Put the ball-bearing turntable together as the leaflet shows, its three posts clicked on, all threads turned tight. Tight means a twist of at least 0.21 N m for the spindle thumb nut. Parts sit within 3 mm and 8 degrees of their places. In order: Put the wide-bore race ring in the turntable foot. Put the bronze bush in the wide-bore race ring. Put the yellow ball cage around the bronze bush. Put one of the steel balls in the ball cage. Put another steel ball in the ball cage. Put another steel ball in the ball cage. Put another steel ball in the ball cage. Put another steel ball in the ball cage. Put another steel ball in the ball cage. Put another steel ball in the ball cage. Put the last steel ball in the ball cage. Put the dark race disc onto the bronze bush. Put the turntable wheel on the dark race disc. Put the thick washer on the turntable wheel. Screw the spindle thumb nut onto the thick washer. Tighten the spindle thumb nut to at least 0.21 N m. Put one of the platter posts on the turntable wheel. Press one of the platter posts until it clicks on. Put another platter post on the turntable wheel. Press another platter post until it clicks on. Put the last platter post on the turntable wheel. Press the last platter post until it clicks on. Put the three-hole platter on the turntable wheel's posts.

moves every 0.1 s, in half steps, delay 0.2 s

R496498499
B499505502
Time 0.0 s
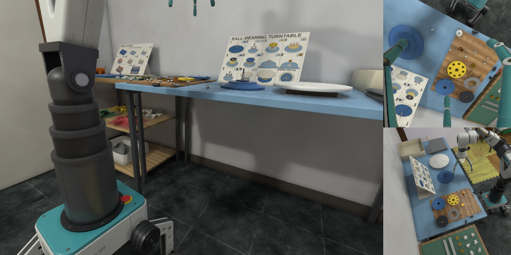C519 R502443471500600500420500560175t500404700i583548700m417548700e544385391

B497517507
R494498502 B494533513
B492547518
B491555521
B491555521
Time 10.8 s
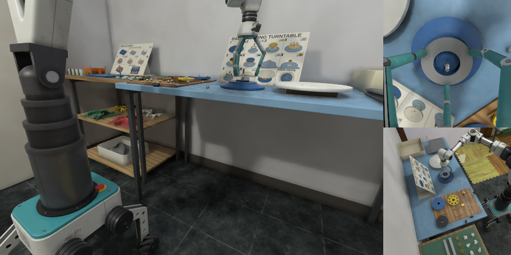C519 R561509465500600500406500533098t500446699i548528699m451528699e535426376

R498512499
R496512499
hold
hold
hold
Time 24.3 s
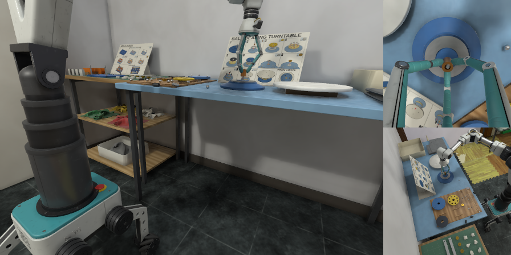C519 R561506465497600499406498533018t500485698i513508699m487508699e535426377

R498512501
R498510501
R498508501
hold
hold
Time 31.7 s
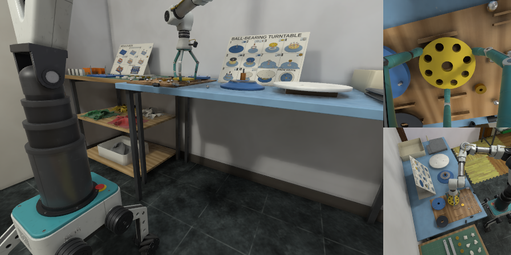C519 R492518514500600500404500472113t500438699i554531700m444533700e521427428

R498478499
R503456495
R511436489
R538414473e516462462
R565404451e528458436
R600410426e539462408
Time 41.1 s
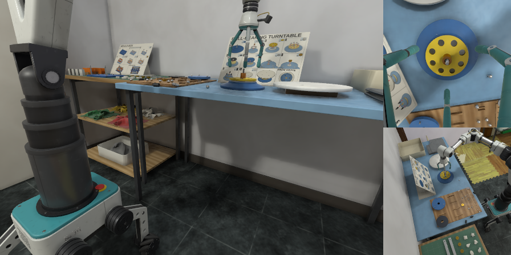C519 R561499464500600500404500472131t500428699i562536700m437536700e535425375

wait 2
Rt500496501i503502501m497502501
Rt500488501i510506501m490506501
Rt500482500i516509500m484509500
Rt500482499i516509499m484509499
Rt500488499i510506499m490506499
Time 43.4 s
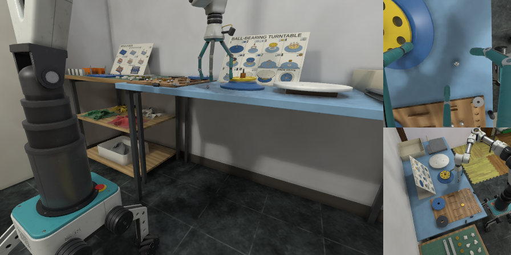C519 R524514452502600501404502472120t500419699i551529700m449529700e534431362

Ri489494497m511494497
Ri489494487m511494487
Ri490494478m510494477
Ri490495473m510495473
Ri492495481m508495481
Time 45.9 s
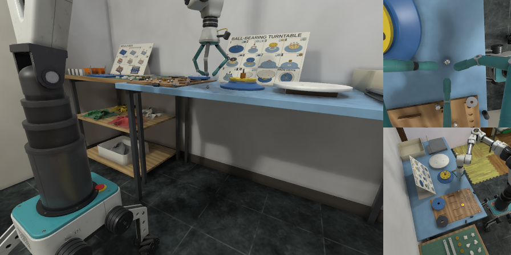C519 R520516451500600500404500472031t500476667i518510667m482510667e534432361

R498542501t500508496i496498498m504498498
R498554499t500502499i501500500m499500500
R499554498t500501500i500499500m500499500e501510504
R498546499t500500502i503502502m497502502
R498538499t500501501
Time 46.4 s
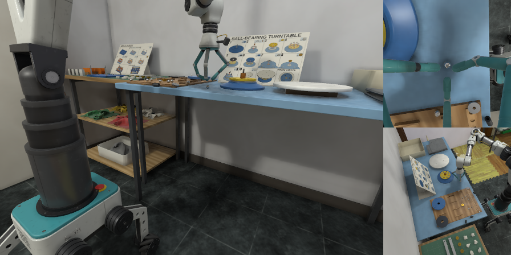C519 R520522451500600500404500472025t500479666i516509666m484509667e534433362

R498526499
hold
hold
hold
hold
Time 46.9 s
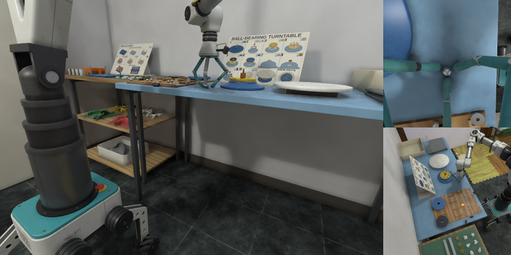C519 R520529451500600500404500472028t500479668i518510668m482510668e535434363

Rt500503500i497498500m503498500
Rt500505500i495497500m505497500
Rt500505500
Rt500505500i495497500m505497500
Rt500505500i495497500m505497500
Rt500505500m505497500
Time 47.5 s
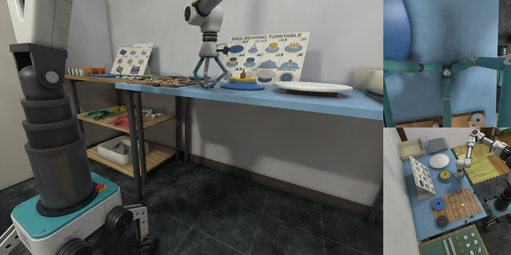C519 R520529451500600500404500472018t500485668i513508668m487508668e535434363

Rt500501499i498499498m502499498
Rt500503497i496497496m504497496
Rt500505496i493496495m507496495
Rt500506496m508496495
R498496501m507496496
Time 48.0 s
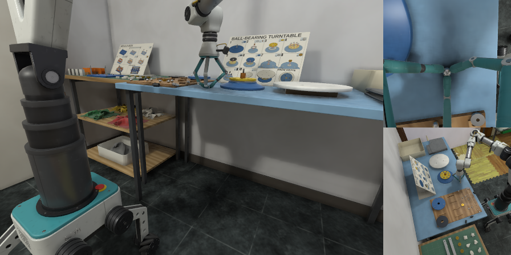C519 R520529451500600500404500472012t500487667i511506667m490506667e535434363

R498490501
R498480501i493496496
R501462504
R510446507
R538436525
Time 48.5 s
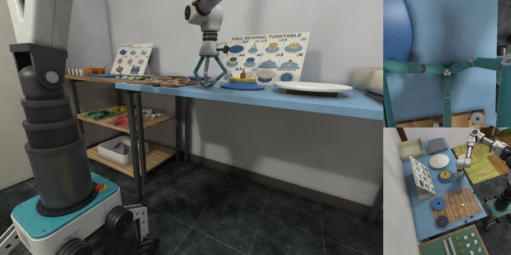C519 R520528451500600500404500472011t500488666i510506667m490506667e535434362

R572434542
R600434561
R617434569e505472563
R614440568e504472565
R602446559
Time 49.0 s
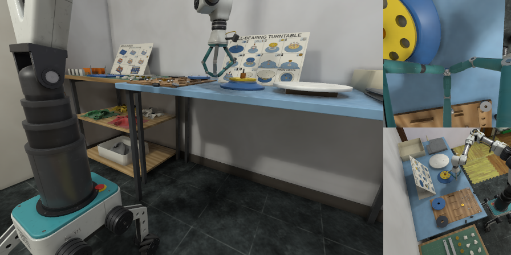C519 R531516458500600500404500472011t500488666i510506667m490506667e535431365

R580456548
R560466535
R535478521
hold
hold
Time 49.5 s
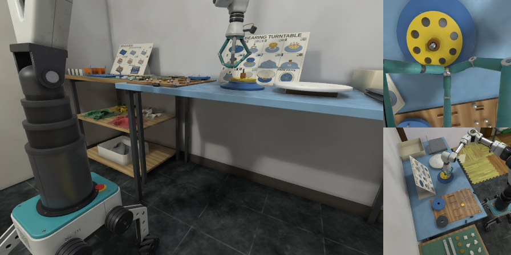C519 R549508468499600500404499472011t500488666i510506667m490506667e535427377

R500496500
hold
hold
R498516499
R498532499
R498542499
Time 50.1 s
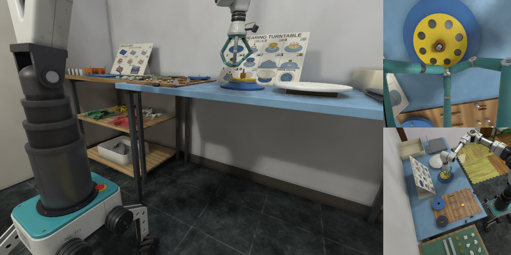C519 R551507469500600500404500472011t500488666i510506667m490506667e535426378

R498540501
R498534501
R496530501
R498528499
R498524499
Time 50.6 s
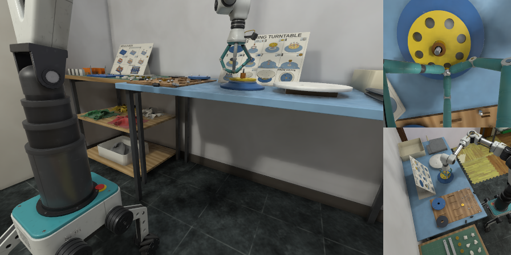C519 R551515469500600500404500472011t500488666i510506667m490506667e536429379

R498516499
hold
hold
hold
hold
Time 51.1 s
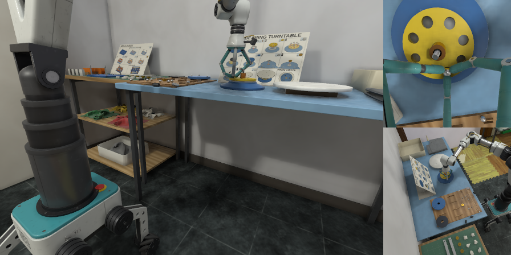C519 R551519469500600500404500472011t500488666i510506667m490506667e536431379

Rt500502499i496498498m504498498
Rt500499500i499500500m501500500
Ri501500500m499500500
Rt500499500i501501500m499501500
Rt500498500i502501500m498501500
Rt500497500i502501500m498501500
Rt500494500i506503500m494503500
hold
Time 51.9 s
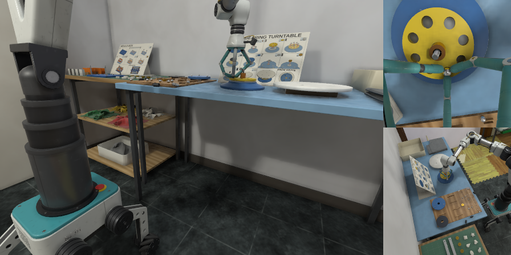C519 R551519469500600500404500472015t500486667i512507667m488507667e536431379

Rt500497501
hold
R498484499e500492500
R496462499e499486498
R476444505e499476502
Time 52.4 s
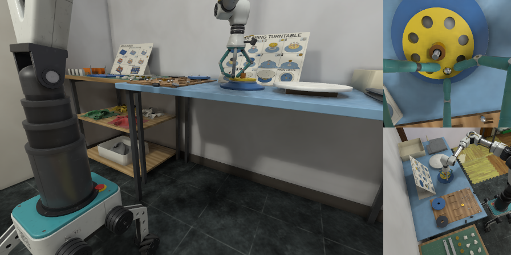C519 R551519469500600500404500472028t500480667i518510667m482510668e536431379

R439442513
R394460523
R355490532
R332514539e498496544
R322526539
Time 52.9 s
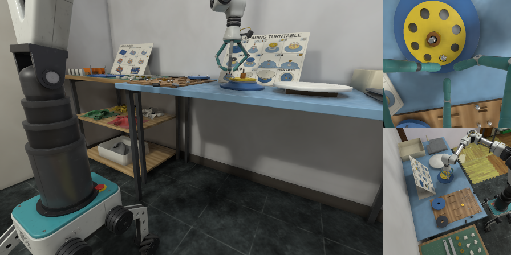C519 R544511470500600500404500472028t500480668i518510667m482510668e535427379

R328530538
R341528532
R366524527
R396518521
R427510514e492502540
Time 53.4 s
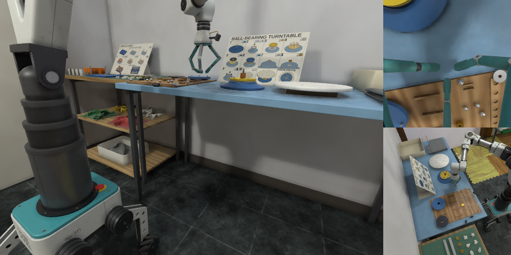C519 R512515478501600500404501472028t500480668i518510667m482510668e534427390

R458504507
hold
hold
hold
hold
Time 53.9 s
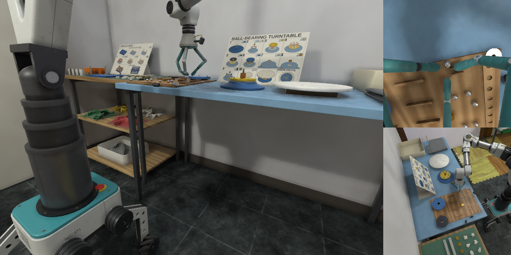C519 R498518481501600500404500472028t500480668i518510667m482510668e533427398

R498514501
R498528501
R498538501
R498536501
R498532499
R498528499
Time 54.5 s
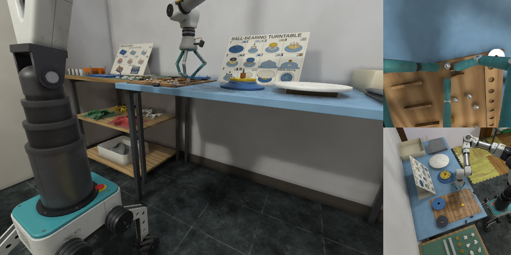C519 R498521481500600500404500472028t500480668i518510667m482510668e533429398

R498520499
hold
hold
hold
hold
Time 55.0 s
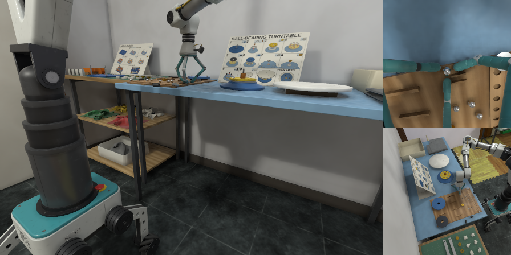C519 R498527481500600500404500472028t500480668i518510667m482510668e533432399

Rt500505500i496498500m504497500
hold
Rt500505500i496498500m504498500
Rt500505500i496498500m505498500
Rt500505500i496498500m504498500
Rt500505500i496498500m504498500
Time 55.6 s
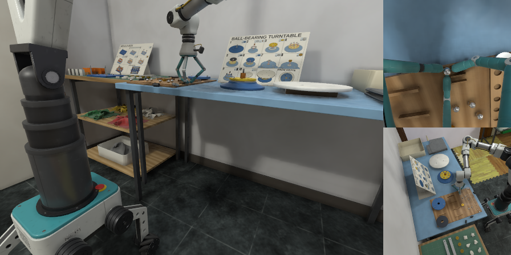C519 R498527481500600500404500472018t500485668i514508667m487507667e533432399

Rt500501499i499499499m501499499
Rt500503497i496497497m504497497
Rt500505496i493496495m507496495
Rt500506496m508496495
R498492499m507496496
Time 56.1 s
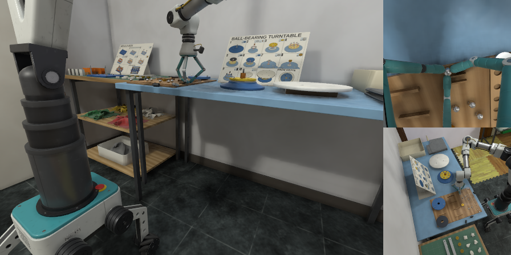C519 R498527481500600500404500472012t500489667i511507667m489506667e533432399

R498486501
R504470499t500505498
R512452499
R542442494e503474474
R585444491e507476452
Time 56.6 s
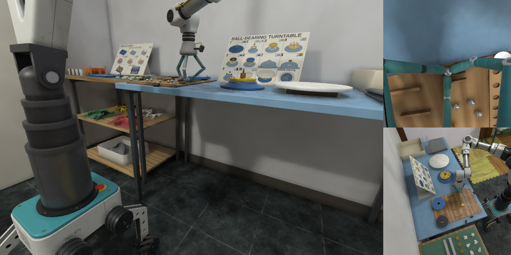C519 R499525481500600500404500472011t500489666i511507666m490506667e533431399

R629450485e509484442
R659456481e508490440
R673456481e506494446
R679458479e503494460
R671460479
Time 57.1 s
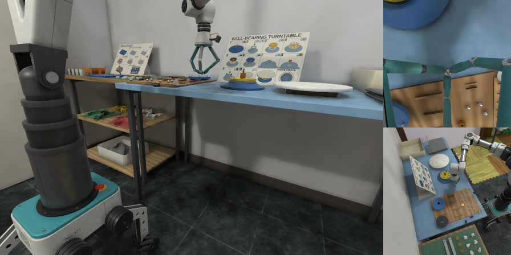C519 R519515479500600500404500472011t500489666i511507666m490506667e535427391

R657464481
R631468484
R600474487
R566480490
hold
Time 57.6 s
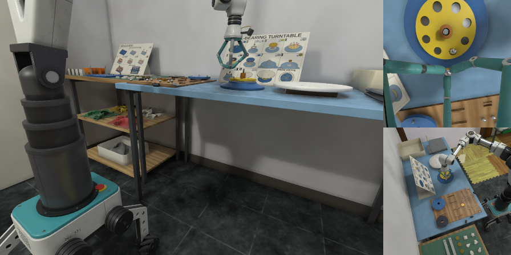C519 R550508476499600500404499472011t500489666i511507666m490506667e535426385

R514492498
R502496499
hold
hold
R496516499
R496532499e500506508
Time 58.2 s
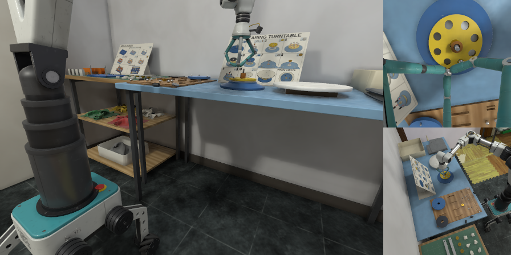C519 R557507475500600500404500472011t500489666i511507666m490506667e535426385

R498542499e501510510
R498540501e501510510
R498534501e501518504
R498532499e502516506
R498526499
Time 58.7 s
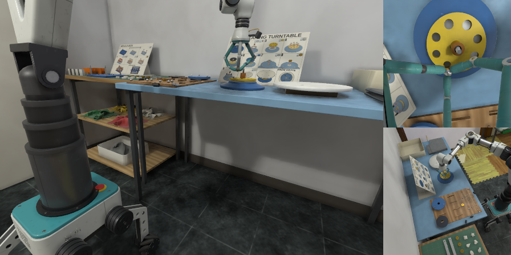C519 R557512475500600500404500472011t500489666i511507666m490506667e535427386

R498522499
R496514499
hold
Rt500504498m507497497
hold
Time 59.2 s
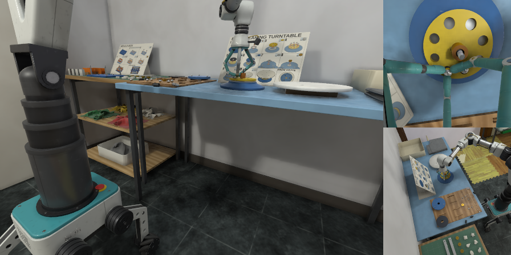C519 R557518475500600500404500472011t500489666i511507666m490506667e535430386

R498498501
hold
hold
Rt500503498i495497497m505498497
Rt500501499i498499499m502499499
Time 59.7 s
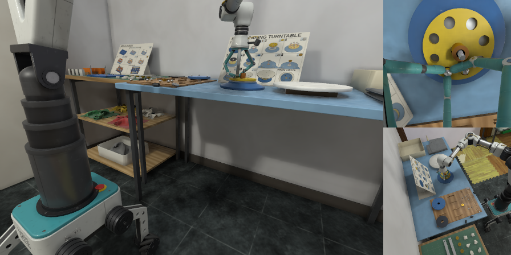C519 R557519475500600500404500472011t500489666i511507666m490506667e535430386

Rt500499500i501500500m499500500
Rt500499500i501501500m499501500
Rt500498500i501501500m498501500
Rt500498500i502501500m498501500
Rt500494500i505503500m495503500
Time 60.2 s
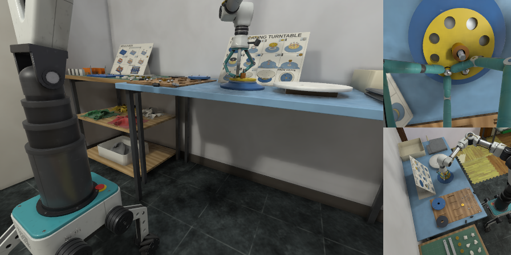C519 R557519475500600500404500472014t500488667i513507667m488507667e535430386

Rt500494500i504502500m495503500
hold
Rt500498501i501500501
R498492499t500499501
R498472499
R492452500t500499500
